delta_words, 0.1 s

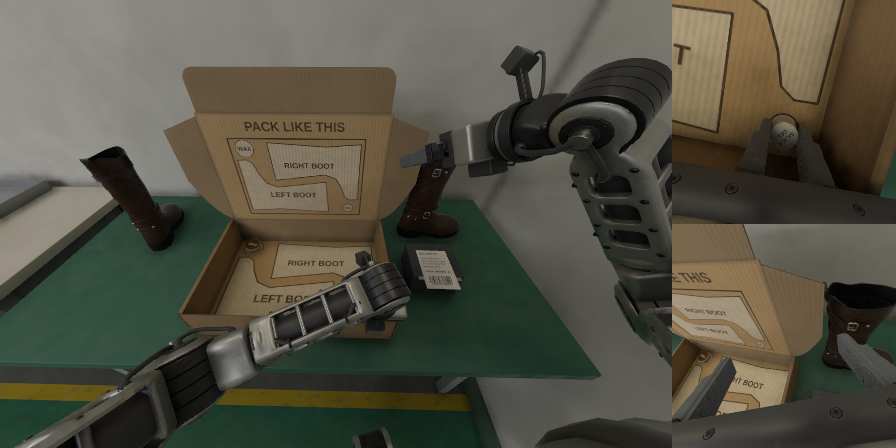R 175 176 377, -31 56 77, 93 0 37, 110. L 71 492 236, 0 97 26, 100 0 -2, 27. Base. Head -12 42. Camera 525, 0 67 74, 100 0 0

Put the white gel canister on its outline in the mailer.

R right 0 tipaway 0 L right 0 open 15
